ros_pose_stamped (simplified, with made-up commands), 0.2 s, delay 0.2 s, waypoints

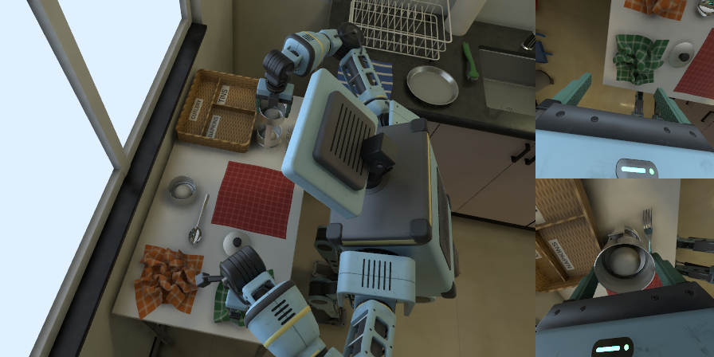R 437 -301 159, 0 0 -100, -100 -1 0, 89. L 404 333 227, 0 0 -100, 0 -100 0, 110. Base. Camera 369 554 1183, 3 -50 -87, -98 -19 7
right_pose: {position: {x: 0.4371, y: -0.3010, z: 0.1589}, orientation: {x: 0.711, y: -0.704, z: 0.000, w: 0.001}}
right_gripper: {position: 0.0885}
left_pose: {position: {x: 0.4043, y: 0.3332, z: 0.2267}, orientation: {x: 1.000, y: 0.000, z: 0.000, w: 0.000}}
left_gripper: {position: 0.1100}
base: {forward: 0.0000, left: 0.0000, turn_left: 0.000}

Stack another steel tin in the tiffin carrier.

right_pose: {position: {x: 0.4372, y: -0.3011, z: 0.1296}, orientation: {x: 0.711, y: -0.703, z: 0.000, w: 0.001}}
right_gripper: {position: 0.0827}
base: {forward: 0.0000, left: -0.0002, turn_left: 0.000}
